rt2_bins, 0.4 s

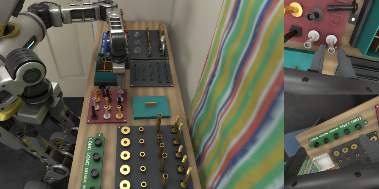R 342 -307 270, 0 0 -100, 0 100 0, 110. L 421 108 81, 0 0 -100, -21 98 1, 26. Base. Camera 619 -617 777, -9 68 -72, 99 17 4

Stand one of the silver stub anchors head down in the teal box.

0 128 128 128 128 128 128 0 128 128 119 128 128 128 194 128 128 128
